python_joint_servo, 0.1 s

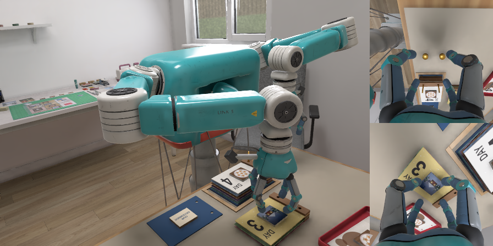R joints 82 56 -71 96 93 -89 -33, 489 -226 929, -1 0 -100, 0 100 0, 55, tips 0 -34 123, 35 0 123, 0 34 123, -34 0 123. L joints 104 32 -79 108 -77 82 142, 350 11 974, 1 -1 -100, 70 71 0, 79, tips 0 46 124, 46 0 123, 0 -47 123, -47 0 123. Torso joints 400. Base. Camera 780 -653 1308, -76 55 -36, 61 79 -8
right.servo_j([1.423, 0.974, -1.232, 1.678, 1.618, -1.562, -0.574])
right.gripper.move(0.055)
right.move_thumb(0.000, -0.034, 0.123)
right.move_index(0.035, 0.000, 0.123)
right.move_middle(0.000, 0.034, 0.123)
right.move_ring(-0.034, 0.000, 0.123)
left.servo_j([1.821, 0.553, -1.387, 1.884, -1.346, 1.427, 2.480])
left.gripper.move(0.079)
left.move_thumb(0.000, 0.046, 0.124)
left.move_index(0.046, 0.000, 0.123)
left.move_middle(0.000, -0.047, 0.123)
left.move_ring(-0.047, 0.000, 0.123)
torso.move(0.400)
base.move(0.000, 0.000, 0.000)

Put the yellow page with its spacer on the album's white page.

right.servo_j([1.422, 0.976, -1.232, 1.680, 1.618, -1.561, -0.575])
right.move_index(0.034, 0.000, 0.123)
right.move_middle(0.000, 0.035, 0.123)
left.servo_j([1.816, 0.570, -1.388, 1.899, -1.345, 1.430, 2.476])
left.gripper.move(0.080)
left.move_thumb(0.000, 0.046, 0.123)
left.move_index(0.046, 0.000, 0.124)
base.move(0.000, 0.000, -0.001)
